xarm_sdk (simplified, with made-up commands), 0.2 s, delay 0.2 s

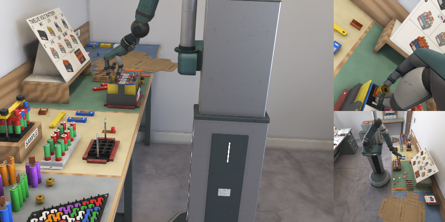R 144 478 954, 1 0 -100, 19 98 0, 8, tips 16 30 125, 15 61 126, 6 45 70. Base. Camera -1415 192 1431, 93 3 -37, 5 -100 4
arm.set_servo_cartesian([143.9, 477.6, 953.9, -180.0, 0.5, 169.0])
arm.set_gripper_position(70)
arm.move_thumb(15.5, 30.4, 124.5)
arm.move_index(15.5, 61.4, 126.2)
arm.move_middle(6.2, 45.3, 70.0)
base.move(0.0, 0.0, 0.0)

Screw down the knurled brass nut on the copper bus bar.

arm.set_servo_cartesian([144.0, 477.5, 953.8, -179.9, 0.7, 168.8])
arm.set_gripper_position(126)
arm.move_thumb(8.8, 27.0, 124.0)
arm.move_index(21.6, 65.0, 125.6)
arm.move_middle(6.2, 45.2, 69.2)
